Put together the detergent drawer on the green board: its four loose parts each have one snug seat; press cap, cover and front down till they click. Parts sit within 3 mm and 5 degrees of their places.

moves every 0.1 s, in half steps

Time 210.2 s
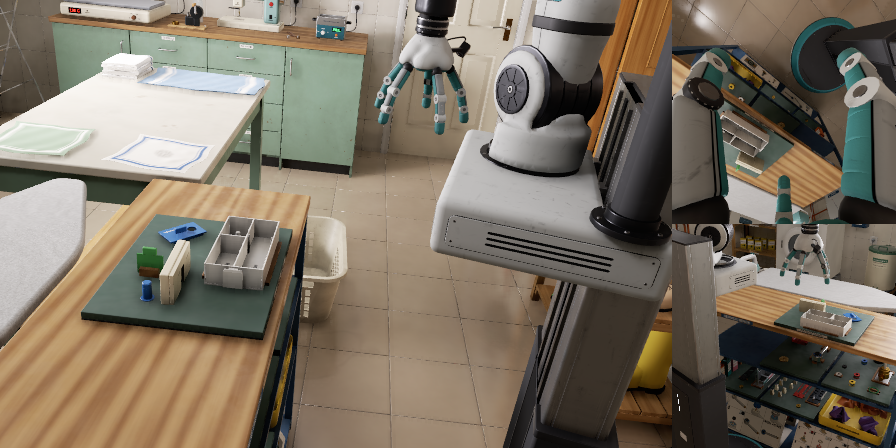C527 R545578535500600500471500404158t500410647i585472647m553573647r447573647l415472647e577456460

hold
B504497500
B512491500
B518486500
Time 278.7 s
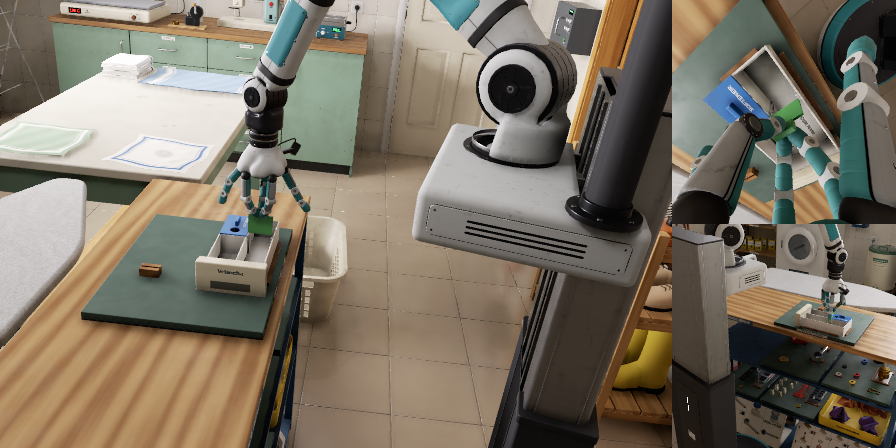C527 R469641539500600499494499400006t500490647i595469643m507509647r493509647l410471644e514492508

R502514499
R502516499
R502514499
hold
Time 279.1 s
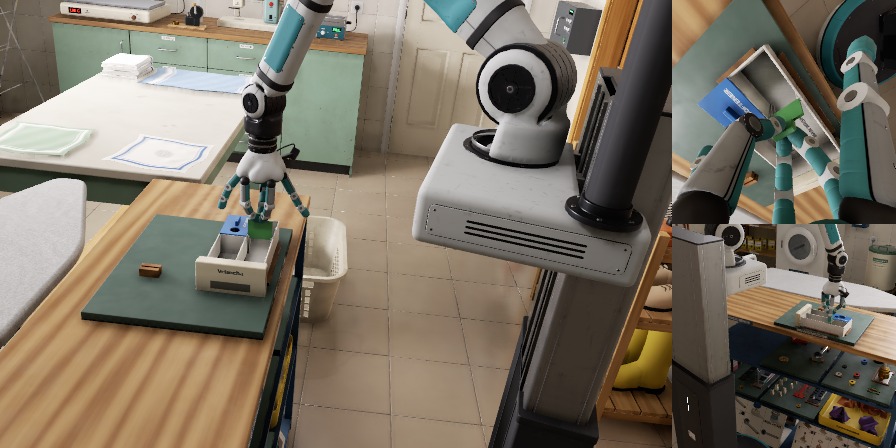C527 R469644539501600499494499400006t500490647i595469643m507509647r493509647l410471645e513495509

hold
hold
R502522499
R502544499
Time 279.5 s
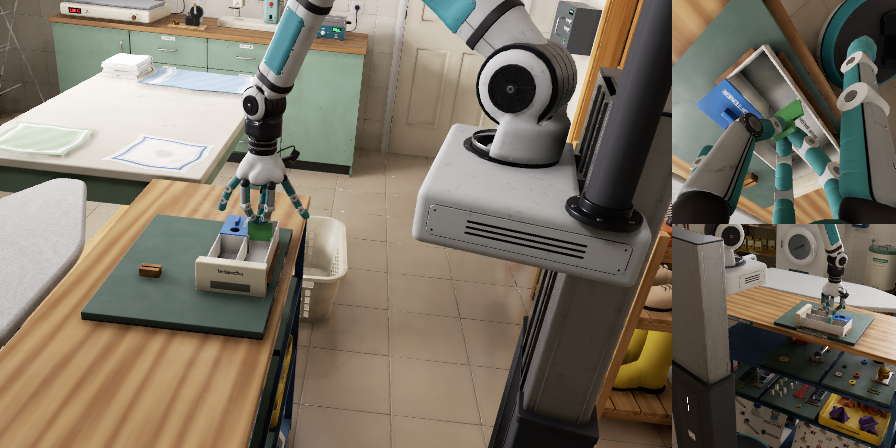C527 R469646539501600499494499400006t500490647i595469643m507509647r493509647l410471644e512496510

R502544499
R502530499
R502514499
hold
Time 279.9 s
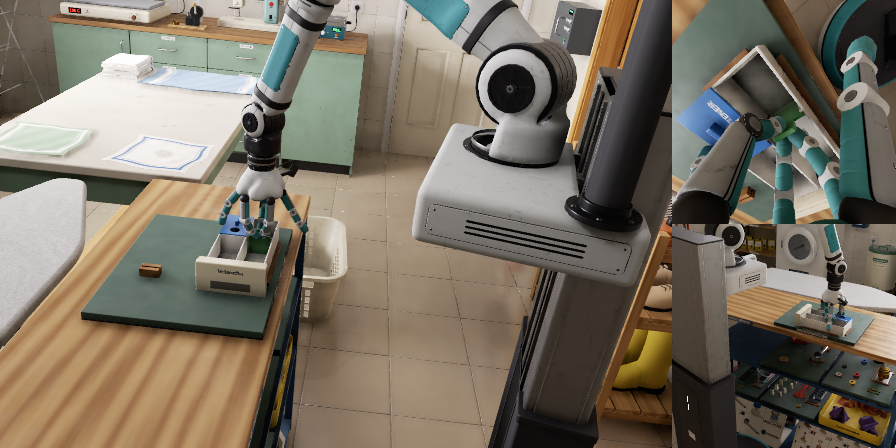C527 R469653539501600499494499400006t500490646i595469643m506509647r493509647l410471644e509501511

hold
Rt500506497i504499498m497494496r502495497
Rt500502499i501500499m499498499r501498499
Rt500499500i499500500m500501500r500501500
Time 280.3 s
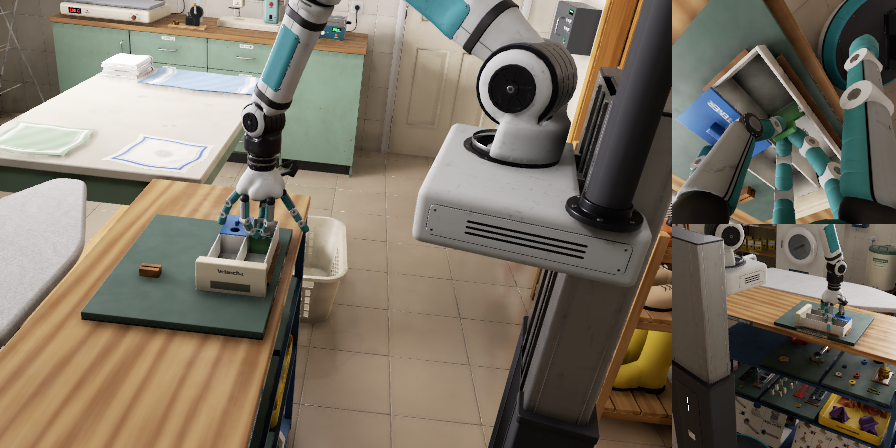C527 R469653539500600499494499400006t500490647i596469642m507509647r493509647l410471644e509501511

Ri499500501m500501500
Rt500499500i497501502m501501500r499501500
Rr499501500
Rt500497500i502499499m502503500r498502500l496499498
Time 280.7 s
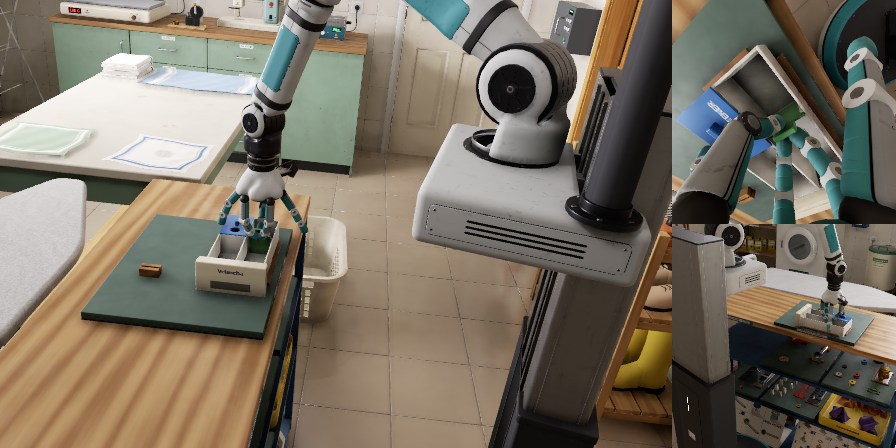C527 R469654539500600499494499400010t500488647i594470644m508511647r492511647l410471644e509502511

Rt500493499i509497494m504505499r497504499l494498497
Ri510497493r498503500l487496492
Rt500497500i512496491m502503500l484495489
R503496501t500499500i507498494r499502500l485495489
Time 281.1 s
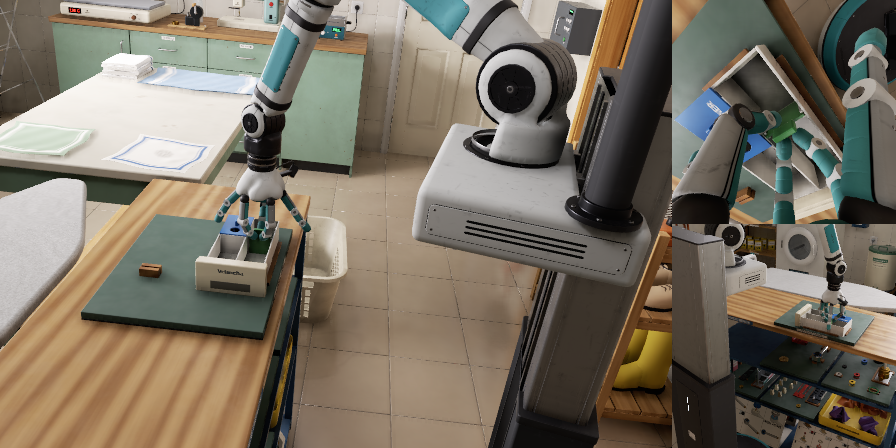C527 R469654539501600499494499400020t500481646i601467639m511515646r490514646l399467638e509502511

R503480501t500496500i506498495m502503500r497504500l489496492
R502460499t500493500i508498493m504505500r495506500
R502440499t500490501i507498494m506508500r493508501
R505430496t500489500m507509500r493510500l499500499
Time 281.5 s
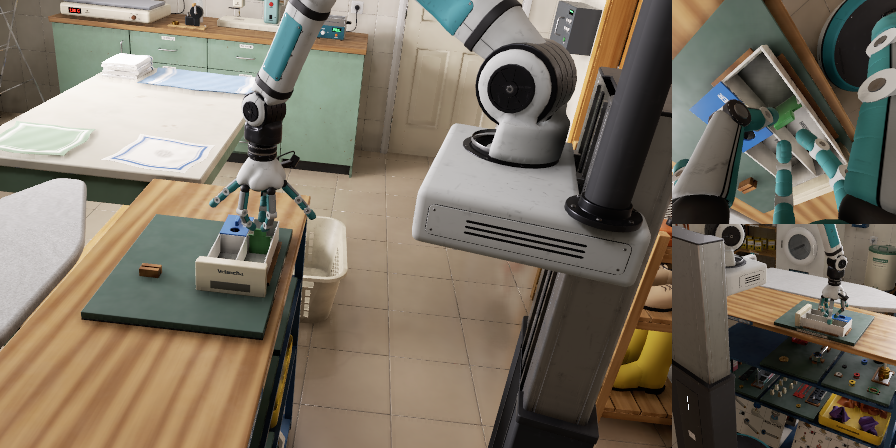C527 R469646539500600499494499400032t500475647i610464631m514519647r486519646l388463630e512496509

R512422492t500489500m507510500r493510500
R522418485t500488500m507510500r493510500
R533422477502500499500t500488500m507510500r493510500
R540434473t500488500m507510500r493510500
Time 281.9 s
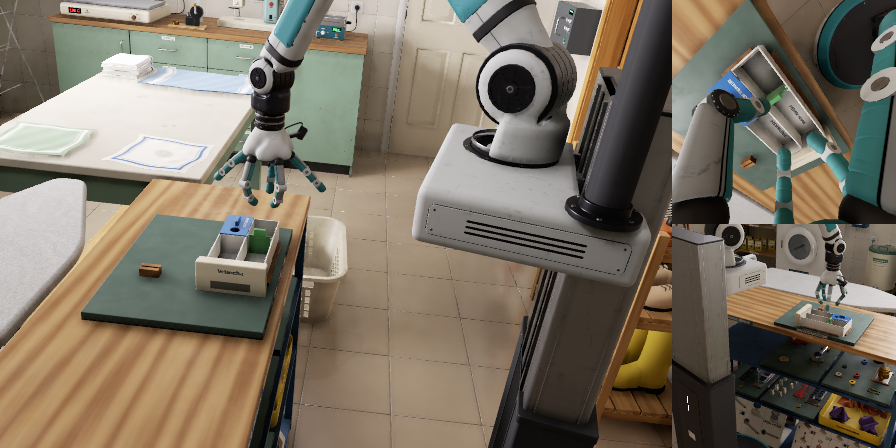C527 R474629536500600500494500400060t500461647i612464630m522530647r478530647l388464629e521482503

R536452474500500500500t500489500m507510500r493510500
R529468480t500489500m508510500r493510500
R516484491t500489500m508510500r492510500
R506496498t500488500m508510500r492510500
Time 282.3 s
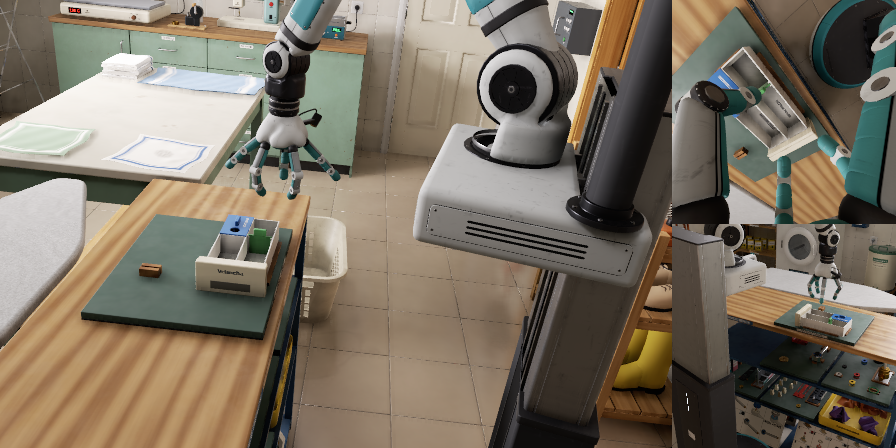C527 R480621532500600500494500400087t500448647i612464630m530541647r470542647l387464629e528475498

Rt500488500m507510500r492510500
Rt500488500m507510500r493510500
Rt500489500m507510500r493510500
Rt500489500m507510500r493510500
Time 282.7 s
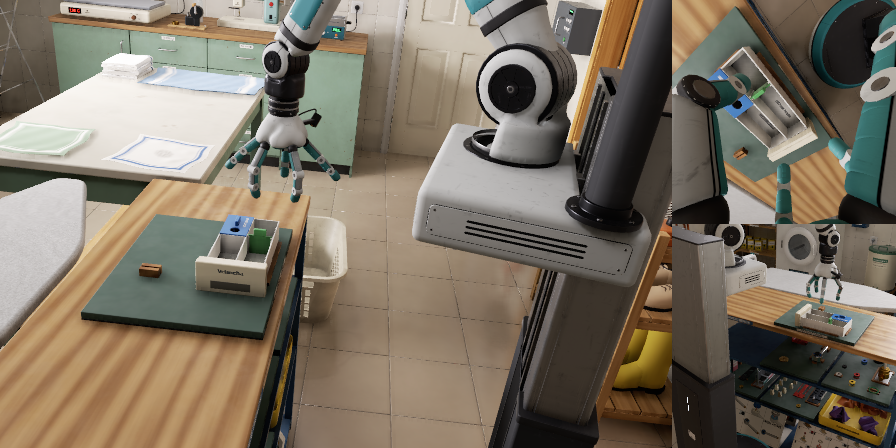C527 R479621532500600500494500400116t500433647i612464630m539553647r461553647l387464629e528475498

Rt500489500m507510500r493510500
Rt500489500m507510500r493510500
Rt500488500m507510500r493510500
Rt500488500m507510500r493510500
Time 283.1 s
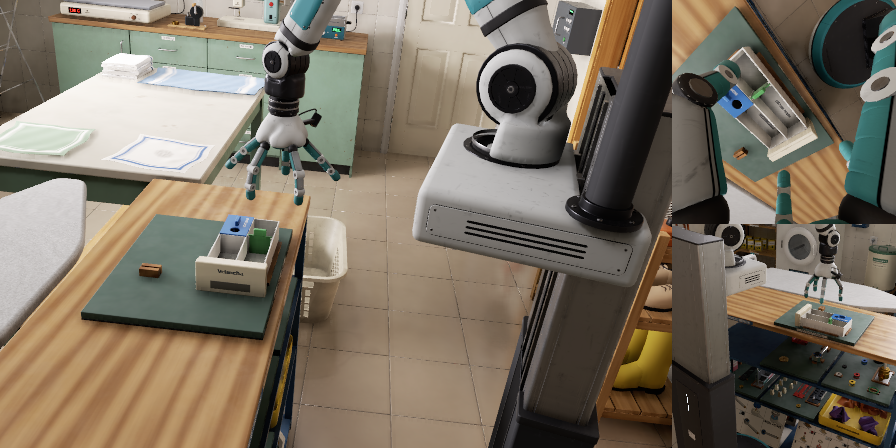C527 R479621532500600500494500400146t500419647i612464630m548565647r452565647l387464629e528475498

Rm505508500r495507500
Rt500495500
Rm501501500
hold
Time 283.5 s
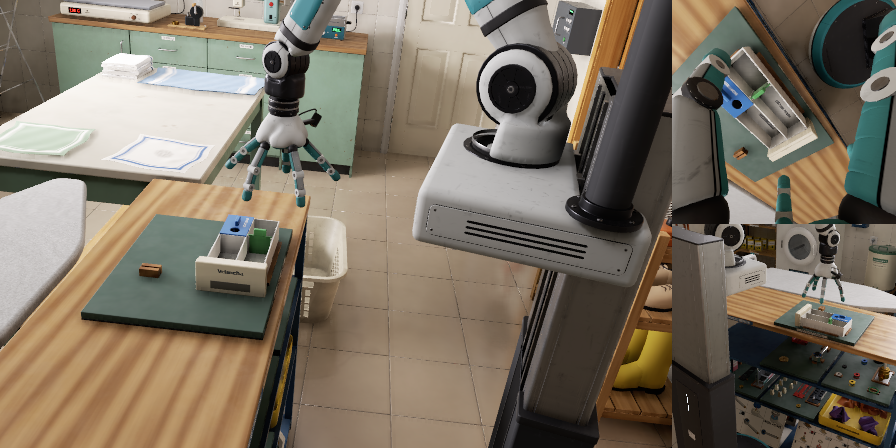C527 R479621532500600500494500400158t500410647i612464630m553573647r447572647l387464629e528475498

hold
hold
hold
hold
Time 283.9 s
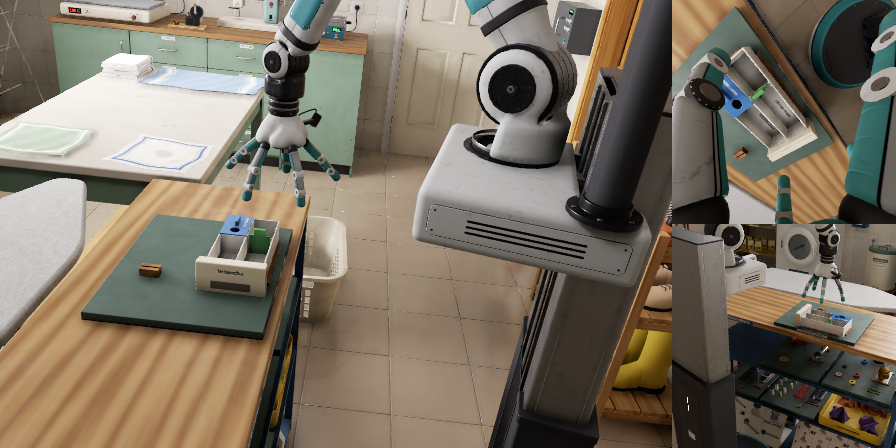C527 R479621532500600500494500400158t500410647i612464630m553572647r447572647l387464629e528475498

hold
hold
hold
hold
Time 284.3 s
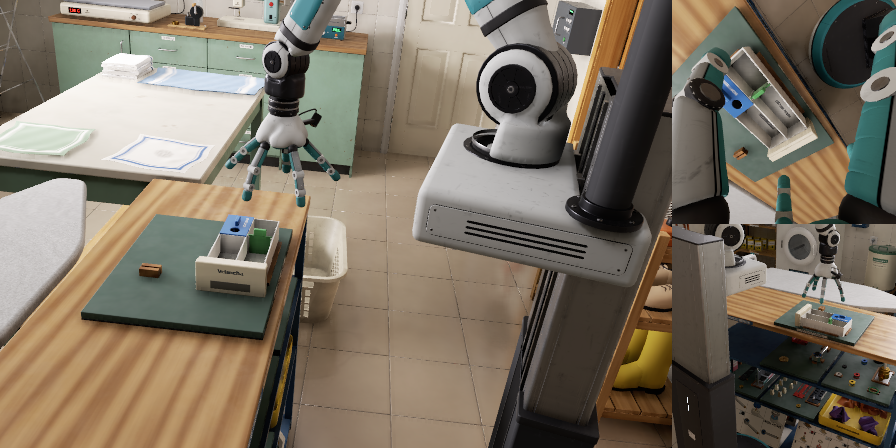C527 R479621532500600500494500400158t500410647i612464630m553572647r447572647l387464629e528475498

done
